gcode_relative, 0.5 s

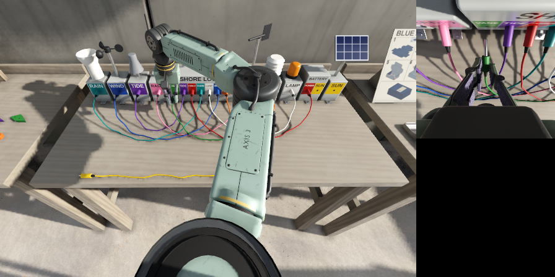R 852 146 76, 8 0 -100, 0 -100 0, 13. Base. Head 0 50. Camera 233 0 564, 64 0 -77, 0 -100 0

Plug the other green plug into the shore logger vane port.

G91 G1 X5.9 Y-0.2 Z-2.8 A0.0 B-0.2 C-0.2 S0.0
